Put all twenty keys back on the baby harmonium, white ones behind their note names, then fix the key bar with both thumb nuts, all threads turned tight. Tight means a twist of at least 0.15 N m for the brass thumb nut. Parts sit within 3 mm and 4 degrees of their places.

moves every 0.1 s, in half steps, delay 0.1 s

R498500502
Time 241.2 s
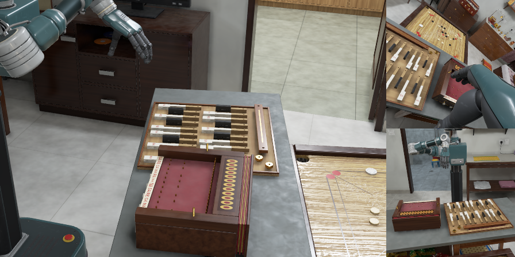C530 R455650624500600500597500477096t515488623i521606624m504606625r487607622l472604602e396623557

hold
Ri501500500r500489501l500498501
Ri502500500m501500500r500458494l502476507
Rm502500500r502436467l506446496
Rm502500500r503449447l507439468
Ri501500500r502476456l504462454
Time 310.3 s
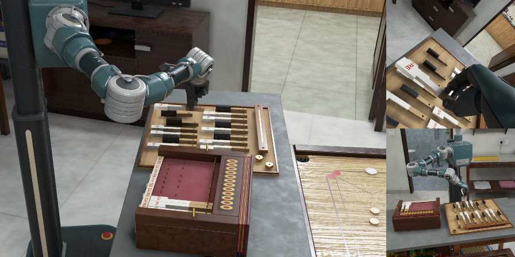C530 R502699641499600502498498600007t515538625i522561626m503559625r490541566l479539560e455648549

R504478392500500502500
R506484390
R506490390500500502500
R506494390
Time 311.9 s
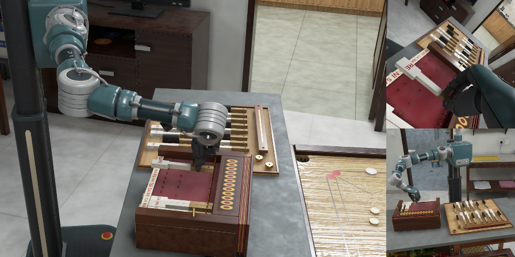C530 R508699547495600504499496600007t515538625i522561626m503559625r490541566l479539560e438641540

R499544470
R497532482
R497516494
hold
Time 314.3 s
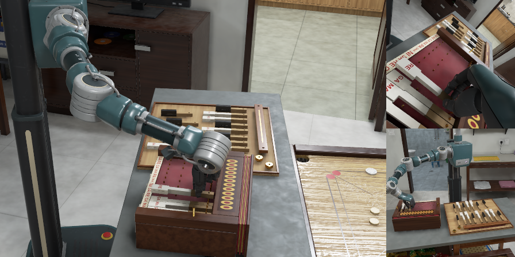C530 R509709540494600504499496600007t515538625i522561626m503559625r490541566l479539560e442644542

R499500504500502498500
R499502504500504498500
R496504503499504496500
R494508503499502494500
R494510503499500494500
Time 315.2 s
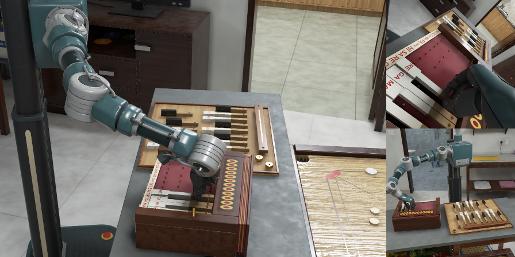C530 R509713540499600504499496600007t515538625i522561626m503559625r490541566l479539560e441645542

R496506503
R496502503
hold
hold
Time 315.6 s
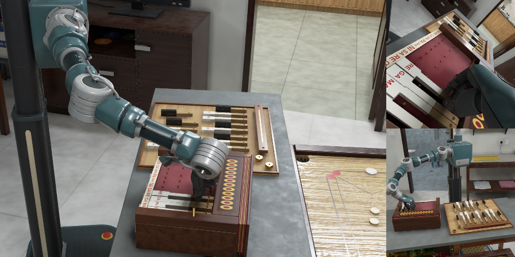C530 R509714540497600504499496600007t515538625i522561626m503559625r490541566l479539560e441645542

hold
Rt499503499i500496499m500496498
R497498505t501500500i500499500m500499500
R497496507t500499500i500501500m500501500
R497492507500502500500t500500499i500502500m500502500
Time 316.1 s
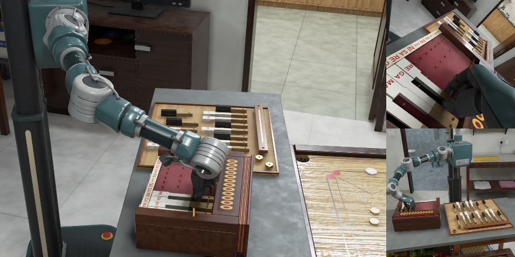C530 R509714541497600504499496600010t515535626i522562627m502559625r490541566l479539560e441645542

R499482504t500499500i500503500m500503500
R497468507t500498500i499503500m500503500
R494450523t500494499i500503499m501505500
R492438546t500495499i501500499m502503500
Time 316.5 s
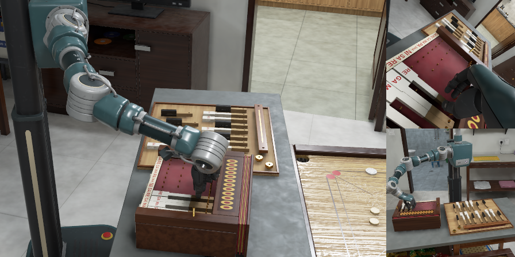C530 R509707543497600504500496600016t515533625i521565626m503563625r490541566l479539560e438643541

R490442573t500497499i502499499m503500500
R488456595500498498500
R488474608i501499500m502499500
R486488612498500498500
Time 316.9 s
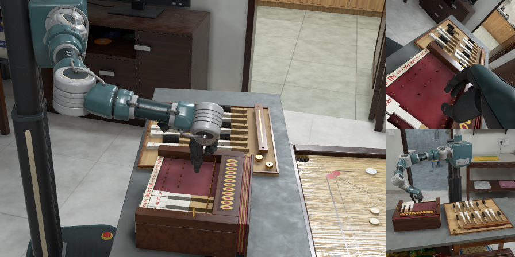C530 R506698561498600503499497600018t515530624i523564625m506563625r490541566l479539560e431638538

R485498614
R485500614
R485500614
R485498616500498498500
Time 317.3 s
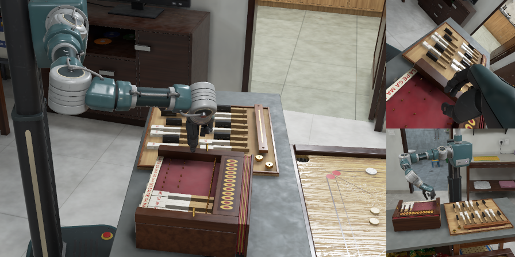C530 R503698585498600502499498600018t515530624i523564625m506563625r490541566l479539560e431638538

R485500616
R487500614
R485500614500500498500e537512512
R485498614e541514515
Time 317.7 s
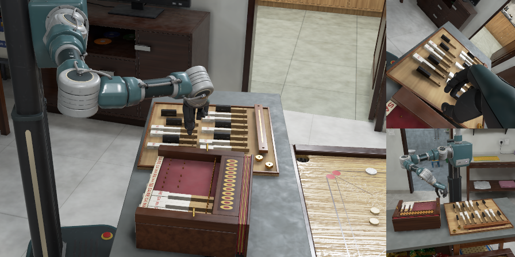C530 R500698609499600501498499600018t515530624i523563625m506563625r490541566l479539560e437641540

R485498614500500498500e550520522
R484506612e558526529
R485526606500500498500e558528533
R487550591500500498500
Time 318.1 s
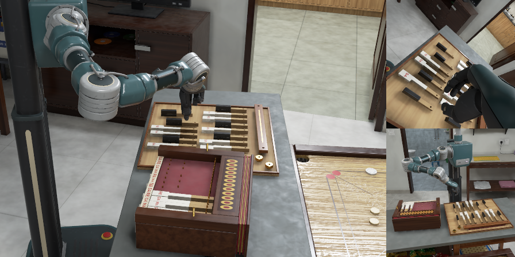C530 R497700632500600500498500600018t515530624i523563625m506563625r490541566l479539560e449646546

R490576561
R493592530
R495590509
R496576503
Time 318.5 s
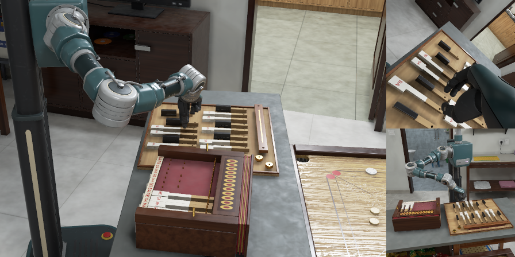C530 R496718641500600500498500600018t515530624i523563625m506563625r490541566l479539560e454655551

R498558500
R498542500
R498522500
hold
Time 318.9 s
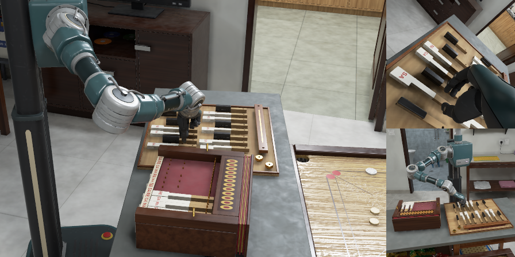C530 R496727641500600501498499600018t515530624i523563625m506563625r490541566l479539560e454658552

R496500503
hold
R498498502498498500500
hold
R498506502500500500500
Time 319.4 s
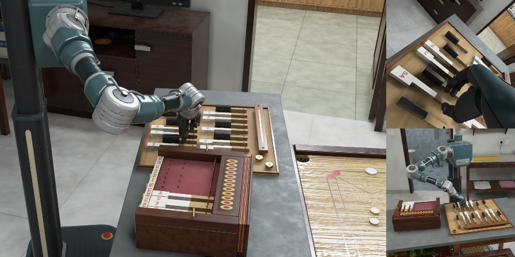C530 R496727641500600500497500600018t515530624i523563625m506563625r490541566l479539560e455658552

R498520502
R498530502
R500530502
R498522502500500500500
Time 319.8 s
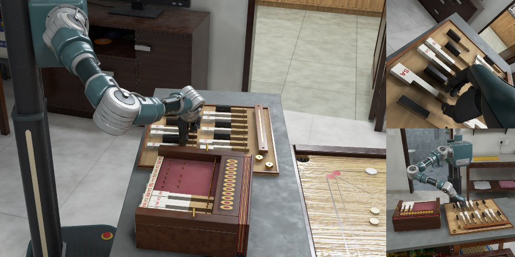C530 R496732641500600500497500600018t515530624i523563625m506563625r490541566l479539560e455661553

R498514500e505500503
hold
hold
hold
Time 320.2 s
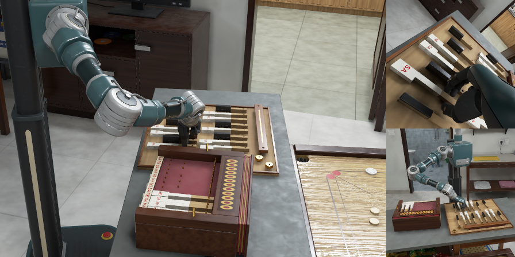C530 R497734641500600500497500600018t515530624i523563625m506563625r490541566l479539560e456661554

hold
R498498502
hold
hold
hold
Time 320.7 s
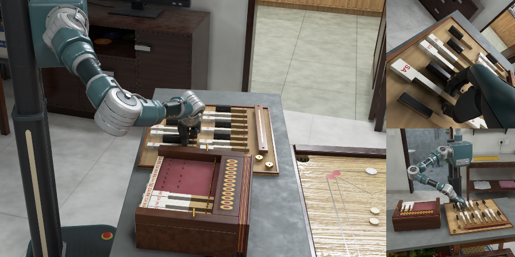C530 R497734641500600500498500600018t515530624i523563625m506563625r490541566l479539560e456661553

Rt501509500i498496500m498496501
Rm498494499
Rt501510499i499495499m498493498
Rt501511498i499494499m499492497
